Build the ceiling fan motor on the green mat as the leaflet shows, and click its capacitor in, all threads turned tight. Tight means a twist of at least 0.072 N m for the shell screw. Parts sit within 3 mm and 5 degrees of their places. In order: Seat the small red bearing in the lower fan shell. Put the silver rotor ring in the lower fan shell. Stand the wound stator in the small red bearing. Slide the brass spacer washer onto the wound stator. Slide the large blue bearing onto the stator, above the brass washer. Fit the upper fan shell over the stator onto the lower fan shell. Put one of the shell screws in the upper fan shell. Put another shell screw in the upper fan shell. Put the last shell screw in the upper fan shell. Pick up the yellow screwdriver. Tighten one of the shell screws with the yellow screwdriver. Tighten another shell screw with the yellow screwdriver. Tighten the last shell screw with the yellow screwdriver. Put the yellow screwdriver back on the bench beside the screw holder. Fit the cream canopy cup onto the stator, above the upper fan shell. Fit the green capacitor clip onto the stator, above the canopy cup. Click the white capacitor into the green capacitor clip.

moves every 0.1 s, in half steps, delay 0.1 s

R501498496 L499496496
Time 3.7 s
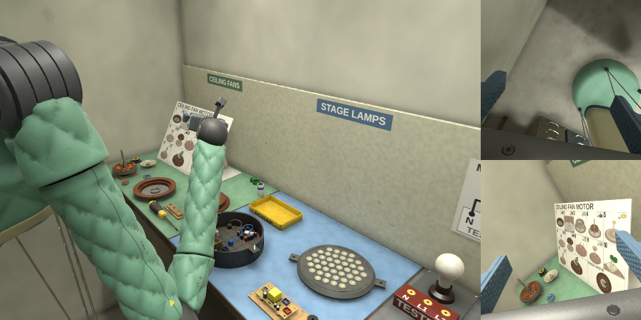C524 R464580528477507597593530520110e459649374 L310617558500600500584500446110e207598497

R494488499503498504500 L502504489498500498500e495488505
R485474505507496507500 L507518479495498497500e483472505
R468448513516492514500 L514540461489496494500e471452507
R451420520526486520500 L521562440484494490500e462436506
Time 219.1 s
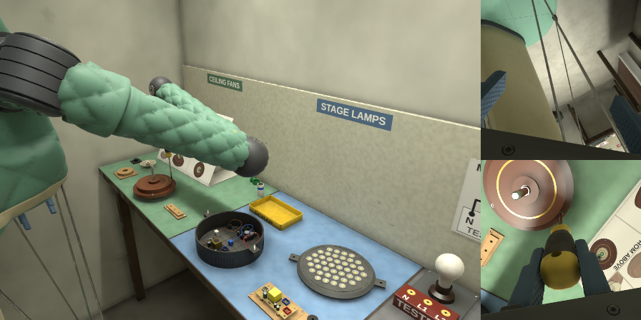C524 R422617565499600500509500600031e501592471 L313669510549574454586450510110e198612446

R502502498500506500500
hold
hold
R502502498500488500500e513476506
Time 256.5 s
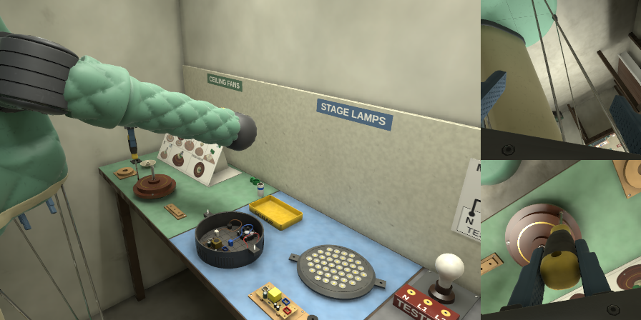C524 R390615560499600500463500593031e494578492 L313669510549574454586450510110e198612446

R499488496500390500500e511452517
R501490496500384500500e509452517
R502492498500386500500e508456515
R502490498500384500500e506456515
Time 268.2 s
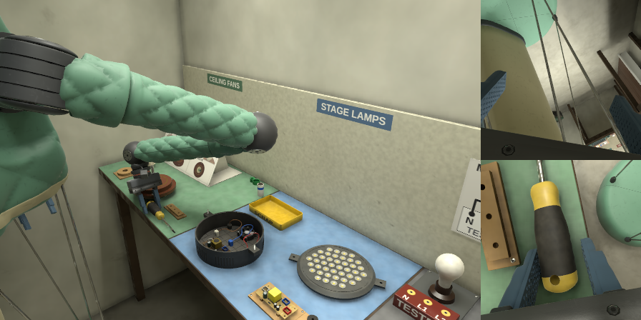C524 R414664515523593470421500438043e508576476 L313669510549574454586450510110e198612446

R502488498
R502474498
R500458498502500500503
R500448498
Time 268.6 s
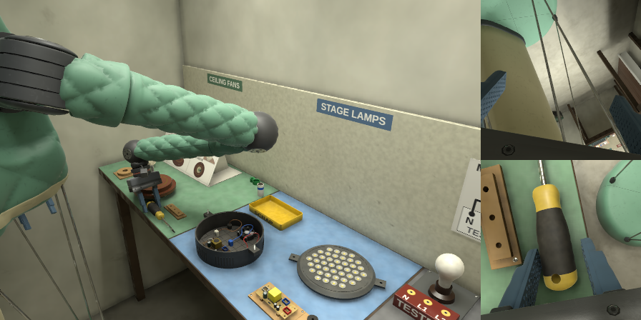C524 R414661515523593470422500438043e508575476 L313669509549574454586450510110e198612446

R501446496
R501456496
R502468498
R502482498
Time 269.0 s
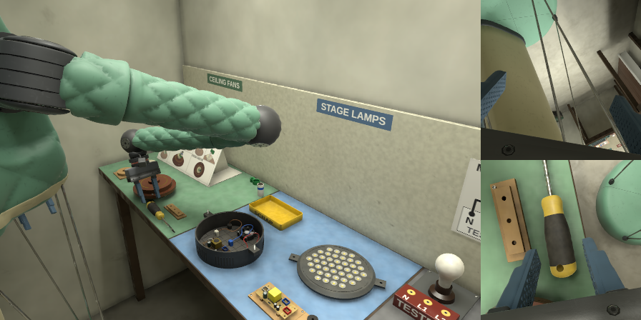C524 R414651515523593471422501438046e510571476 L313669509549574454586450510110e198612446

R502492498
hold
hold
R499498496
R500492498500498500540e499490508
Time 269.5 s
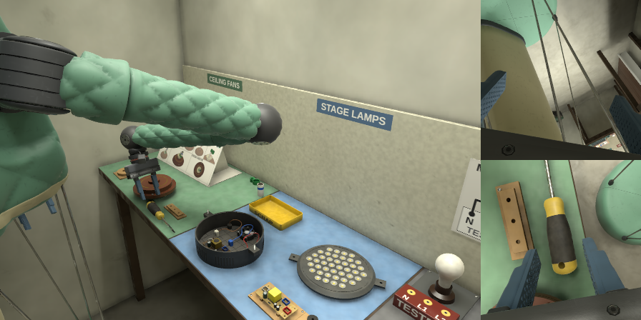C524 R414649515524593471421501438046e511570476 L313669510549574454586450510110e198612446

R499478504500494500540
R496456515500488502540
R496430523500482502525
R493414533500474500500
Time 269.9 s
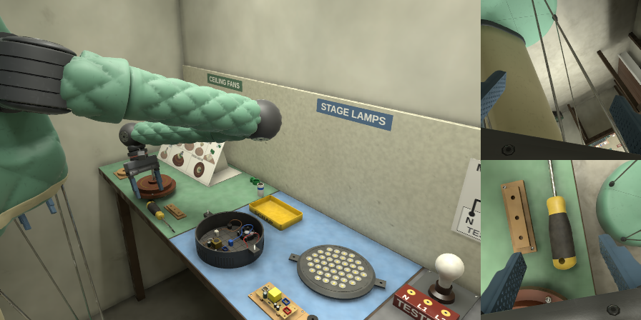C524 R414645517524593472424500435086e510567479 L313669509549574454586450510110e198612446

R490414540500468500500
R488426549500462500500e481424560
R487442557500454500500e473402571
R485462569500448500500e465414570
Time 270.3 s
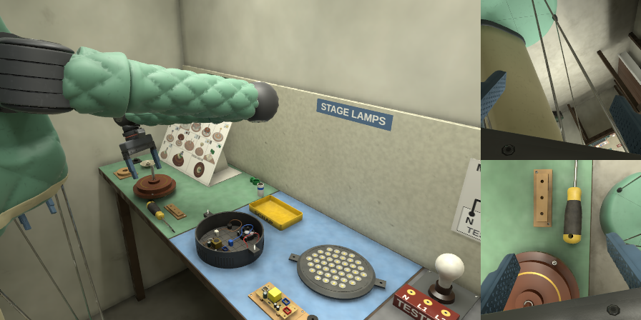C524 R411628525530593478441500419092e508554488 L313669509549574454586450510110e198612446

R482478580500440500500
R481490582500436500500
R479494584502436502500
R477496587502434502500
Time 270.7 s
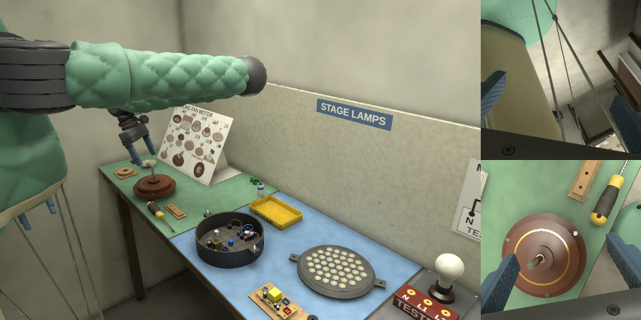C524 R408623542536593492479499402092e501540501 L313669510549574454586450510110e198612446

R476496589502432502500
R476498589500432502500
R474498587500432502500e472490527
R474498587502432502500
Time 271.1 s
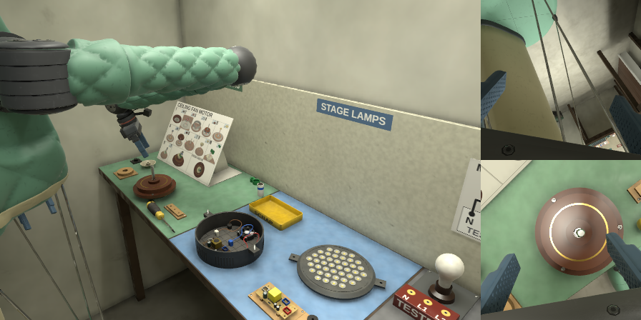C524 R402623561535593509528499404092e494534509 L313669509549574454586450510110e198612446

R474502587502432502500
R475508583502436500500
R473518581500436500500
R474534579500438502500
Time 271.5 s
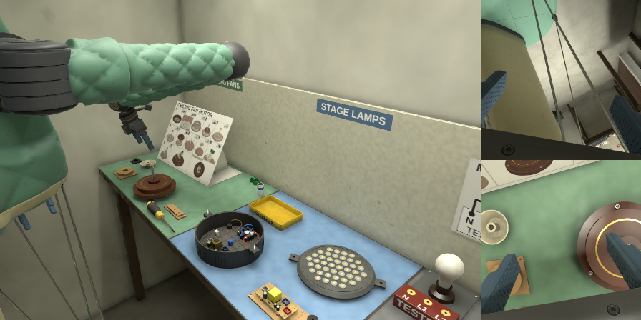C524 R396624580526593525570499428092e489532513 L313669510549574454586450510110e198612446

R476548575500440502500
R477562571502442502500
R475570569502444502500e465536522
R476576567500444502500e459536525
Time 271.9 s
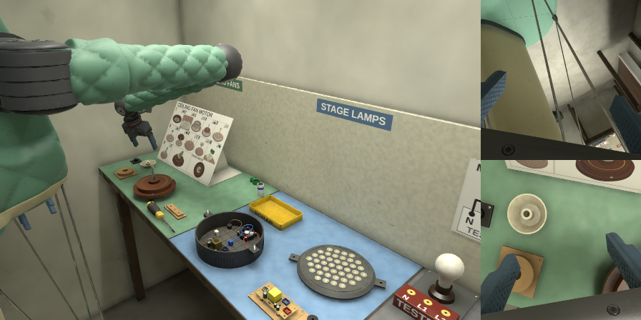C524 R391634597513594533594499465092e483535517 L313669510549574454586450510110e198612446

R478570564500448502500
R482558550500458502500
R487540532500470502500
R493522517500482502500
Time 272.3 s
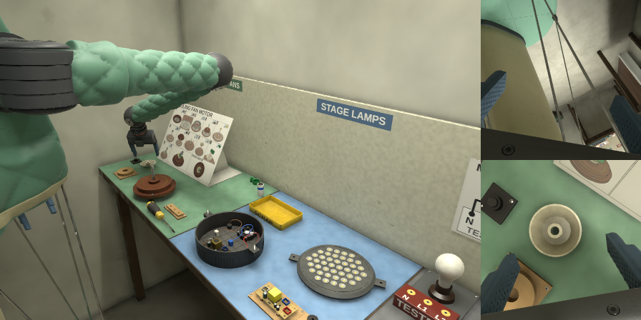C524 R386649610500594535600500501092e476541521 L313669510549574454586450510110e198612446

R499508504
hold
hold
hold
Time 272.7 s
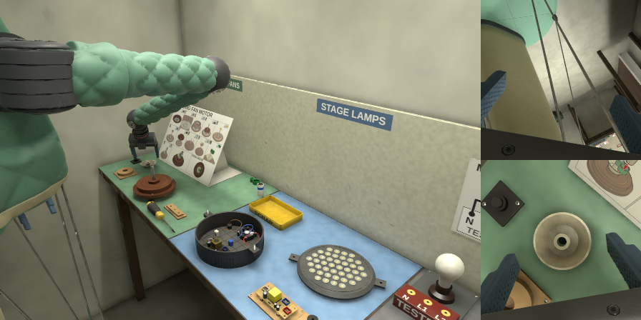C524 R385652613496594535600500509092e474543522 L313669509549574454586450510110e198612446

R500502498
R500506500
R500514502
R501520504
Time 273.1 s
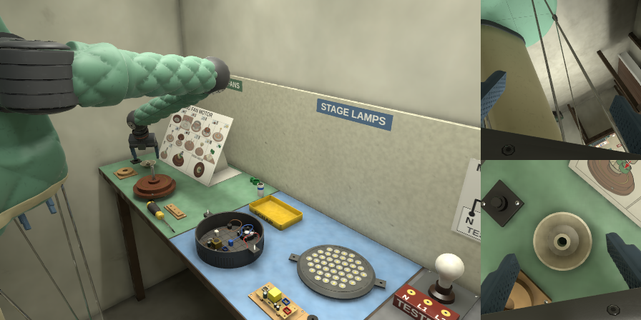C524 R385653613496594535600501509092e474544522 L313669509549574454586450510110e198612446

R501526504502500498500
R499526506
R499524504
R501520504
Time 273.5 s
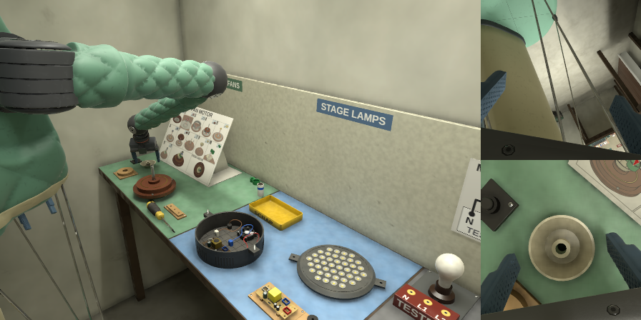C524 R385659614497594535600500509092e471548523 L313669510549574454586450510110e198612446

R500514502
R500508502
hold
hold
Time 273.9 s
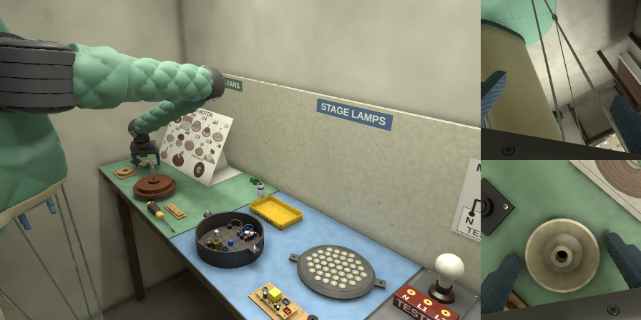C524 R384663616497594535600500509092e470551523 L313669510549574454586450510110e198612446

R499496496500500502497
hold
R502496498500500500497
R502496498
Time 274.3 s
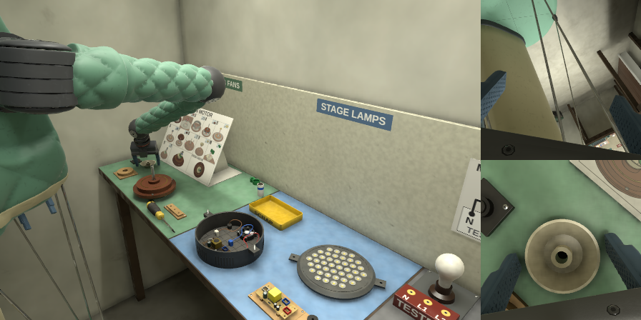C524 R384663616497594535600500509089e470551523 L313669509549574454586450510110e198612446

R502496498500500500497
hold
R499498496500500500497
R499498496
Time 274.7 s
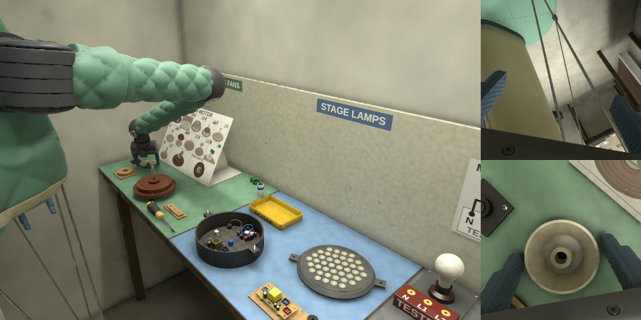C524 R385663616497594535600500509083e470551523 L313669510549574454586450510110e198612446

R500496498500500500497
R502496498
R502496498500500500497
hold
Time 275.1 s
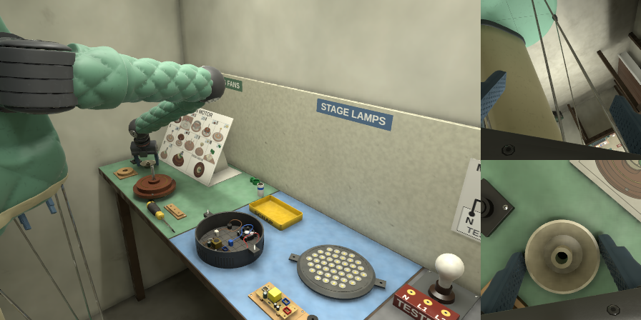C524 R384663616497594535600500509077e470551523 L313669510549574454586450510110e198612446

R500496498502500500497
hold
R501498496500500500497
hold
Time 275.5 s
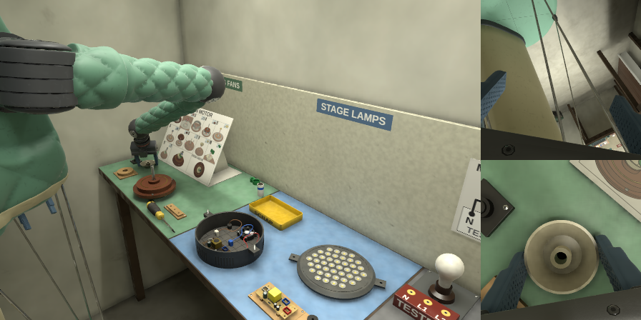C524 R384663616497594535600500509071e470551523 L313669510549574454586450510110e198612446

R502496498500500500497
hold
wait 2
R499490496500500500497
R499480496
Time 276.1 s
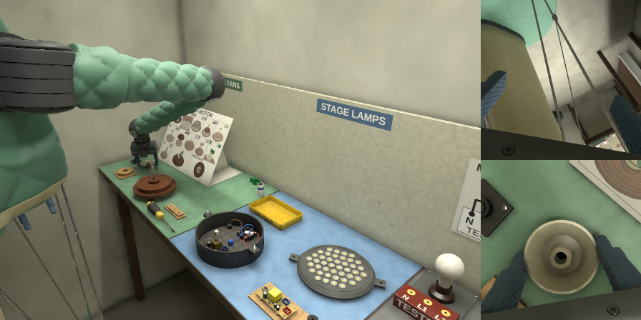C524 R385663616497594535600500509070e470551523 L313669510549574454586450510110e198612446

R503460491
R507442483e514462500
R511424468500502500500
R515412457
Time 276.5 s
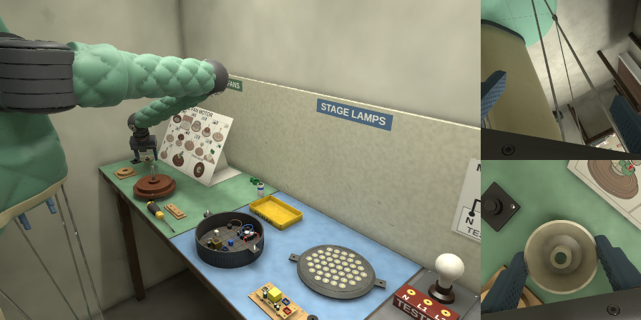C524 R385654614497594535600500509070e473546523 L313669510549574454586450510110e198612446

R516408451500504500500
R518408448
R519412444500502500500
R521424440500504500500
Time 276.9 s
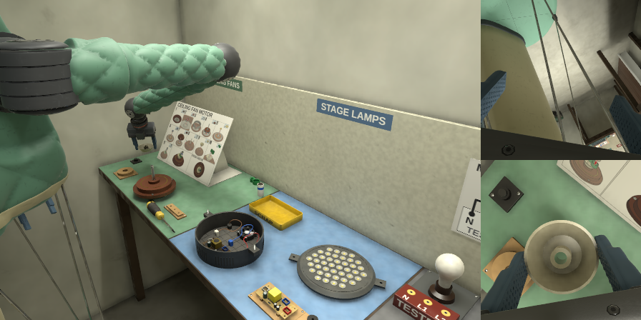C524 R389635604498593535600500507070e482533518 L313669509549574454586450510110e198612446

R523442431e540460469
R528458423498504500500e543466465
R532474412498504500500
R533488405500506500500
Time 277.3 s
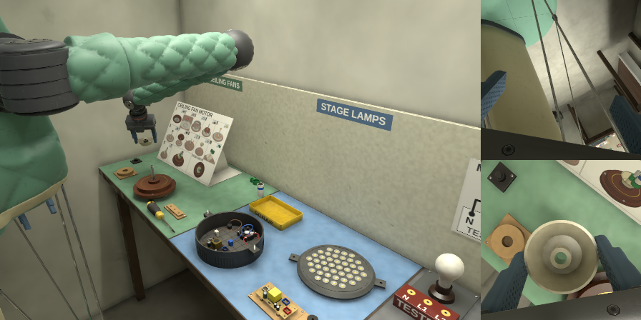C524 R394624589499594535600500504070e493524510 L313669510549574454586450510110e198612446

R535496403500506500500
R536500397500506500500
R535502401498506500500
R533510404498504500500
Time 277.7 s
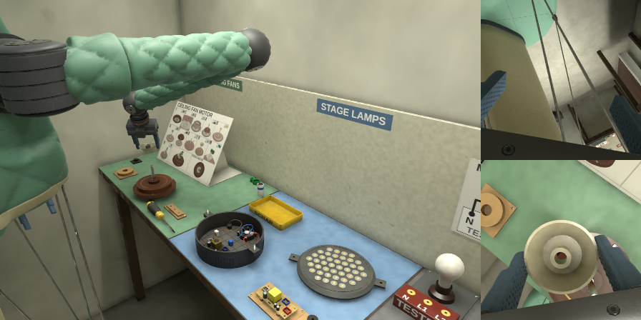C524 R402624569500593536600500499070e504522499 L313669509549574454586450510110e198612446

R528522421500504500500
R521530440
R511526466
R504518487
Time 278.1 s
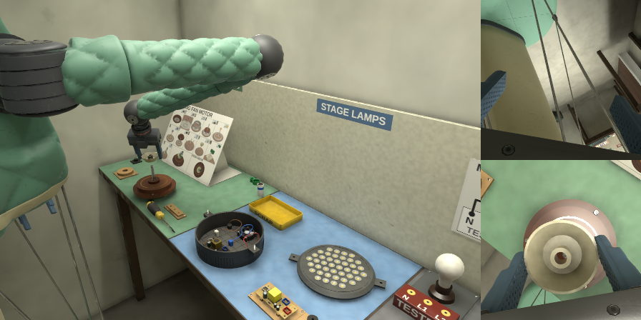C524 R407629554501593536600500497070e512526489 L313669509549574454586450510110e198612446

hold
hold
hold
hold
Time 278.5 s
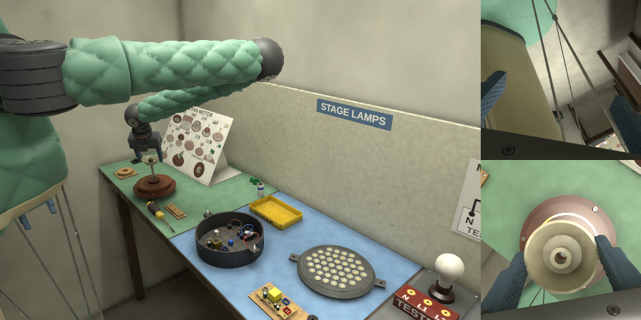C524 R407630554501594535600500497070e512528489 L313669510549574454586450510110e198612446

R501498496
R502500498
R502502498
R500504498
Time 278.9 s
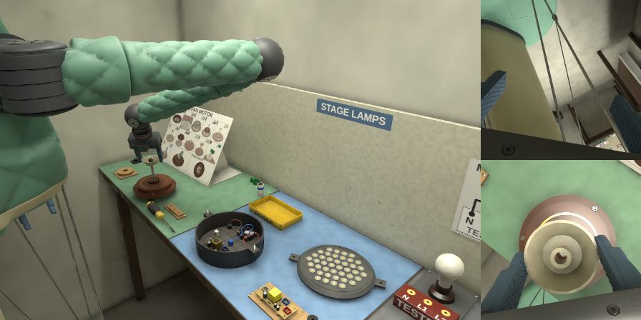C524 R407631554501594535600500497070e512528489 L313669509549574454586450510110e198612446

R499508496
R501514496
R502524498
R502536498
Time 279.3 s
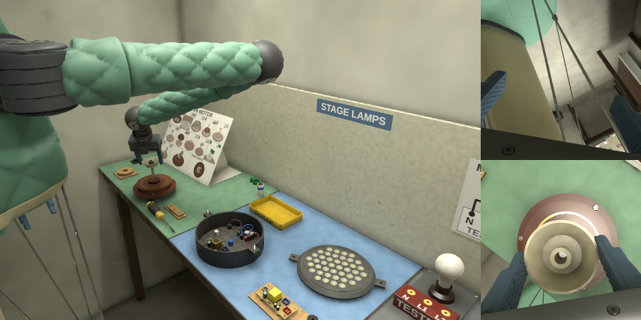C524 R407634554501593535600500497070e512530489 L313669510549574454586450510110e198612446

R499544496
R499548496
R500544498
R500534498500500500500
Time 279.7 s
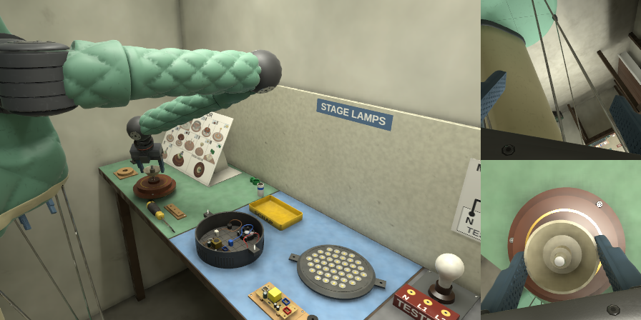C524 R407643554501594535600500497070e511536490 L313669510549574454586450510110e198612446

R499520496
R499512496
hold
hold
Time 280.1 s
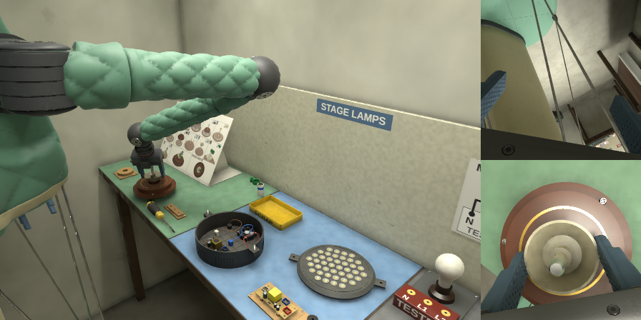C524 R407648554501594535600500497070e510540490 L313669509549574454586450510110e198612446

hold
R502498498500500500514
hold
hold
hold
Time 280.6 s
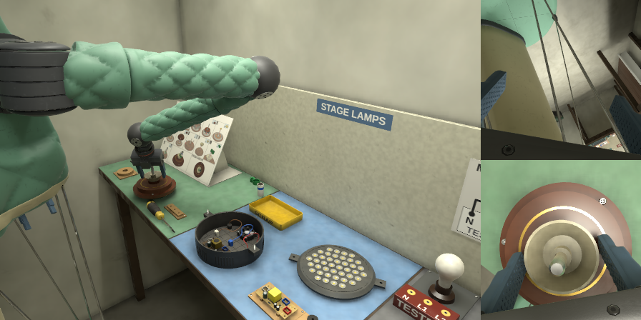C524 R407648554502594535600499497084e510540490 L313669509549574454586450510110e198612446

R499492496
R499482496
R502464498e499472504
R502442498
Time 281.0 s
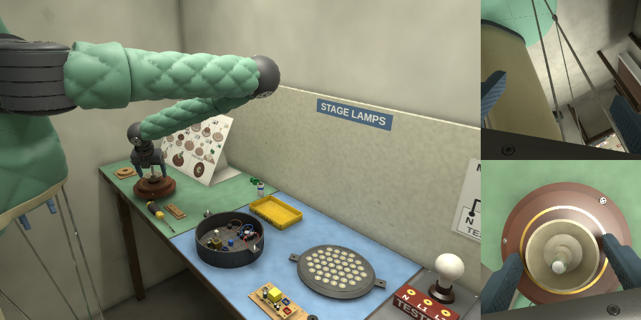C524 R407647554501594535600500497084e510539490 L313669510549574454586450510110e198612446

R500426498
R499424496
R502432498
R499454496
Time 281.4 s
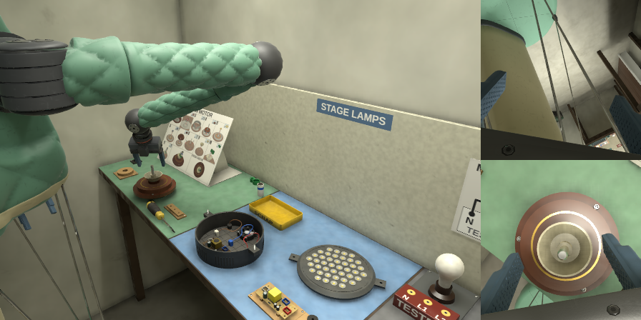C524 R407633554502593535600500497084e512529489 L313669509549574454586450510110e198612446

R500472500
hold
R502496498
hold
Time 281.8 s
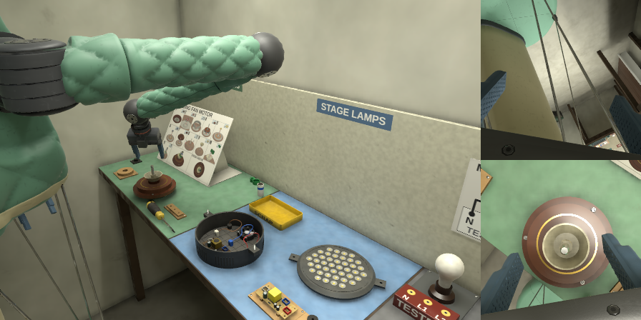C524 R407627554501594535600500497084e512525489 L313669509549574454586450510110e198612446

hold
R516498499500504500486
R537500502502510500500
R568504505506518497500
R590508508508526497500
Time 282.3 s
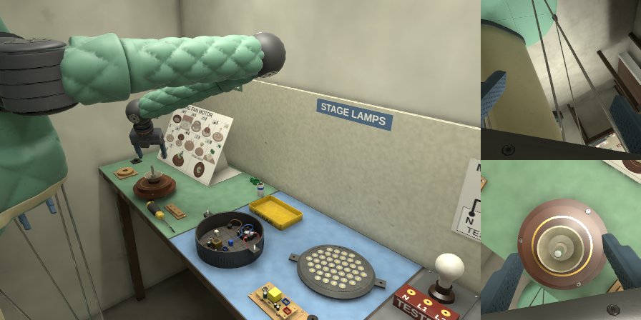C524 R411627554503593535600499493084e514525486 L313669510549574454586450510110e198612446

R609510511508530497500
R616510514507532495500
R616510514507532495500
R613512512507532495500e523506454
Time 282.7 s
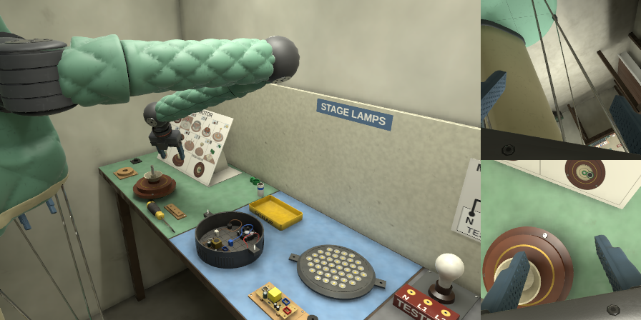C524 R432629557513591538596498474070e521526475 L313669509549574454586450510110e198612446

R613510510507532495500
R615508512509534494500
R615510510509534494500
R617512512509532494500
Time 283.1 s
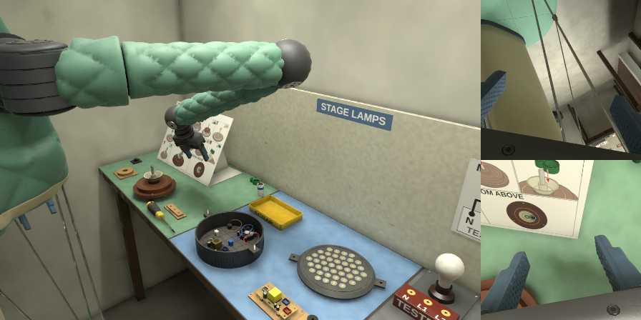C524 R456632561525589539587497451070e527528464 L313669510549574454586450510110e198612446

R613508512507530495500
R613508512507532495500e510506474
R613510510509532494500e508508476
R609516509507532495500e505514483
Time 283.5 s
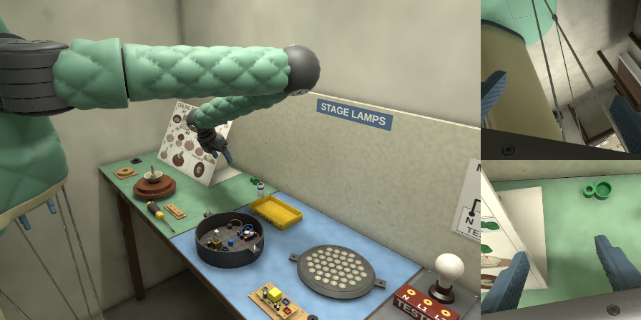C524 R480635564537586536573497432070e530530456 L313669509549574454586450510110e198612446

R597532509506528497500e499526496
R576540508506522497500e497524505
R555556503504516497500
R533562501504510497500
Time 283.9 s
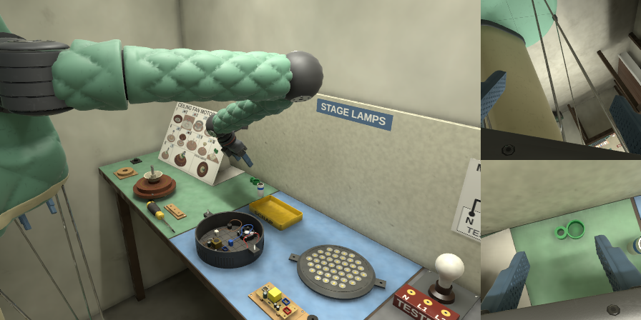C524 R501641566545583532558500419070e531534453 L313669509549574454586450510110e198612446

R516556499
R504540497
R500518498
hold
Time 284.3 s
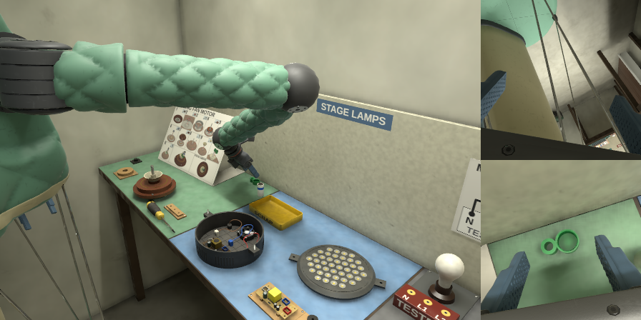C524 R506653567548582531555500416070e529540455 L313669509549574454586450510110e198612446

hold
R498496498
hold
hold
R498496500
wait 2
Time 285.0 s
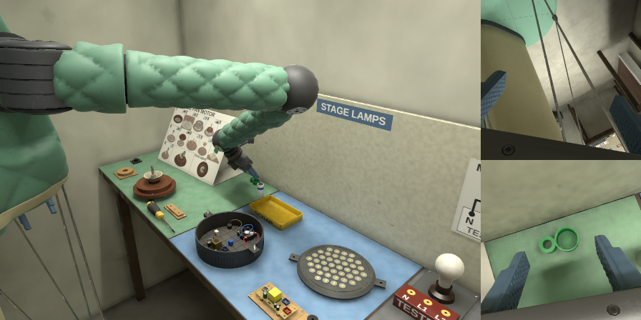C524 R505654567548582531555500416070e529541455 L313669509549574454586450510110e198612446

hold
R500500500
R502506502500498500500
R505512503500492500500
R509518507500490500500
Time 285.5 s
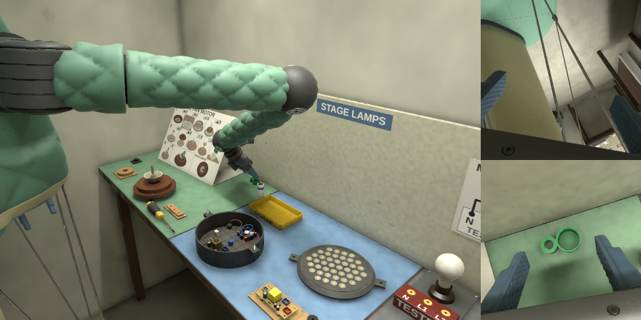C524 R506655567547582532556500417070e529541455 L313669509549574454586450510110e198612446

R511522506500490500500
R511524506500492500500
R509524505
R509520505
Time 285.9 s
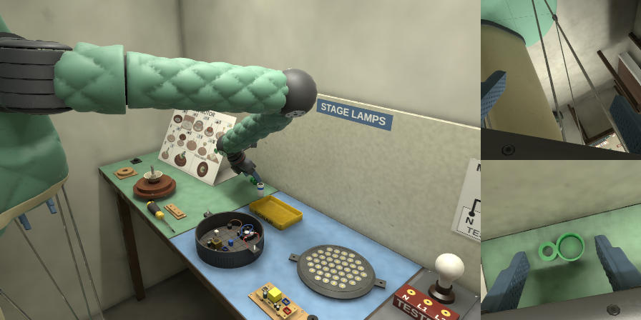C524 R508660569545582535561500421070e528543456 L313669509549574454586450510110e198612446

R505514503
R504508501
hold
hold
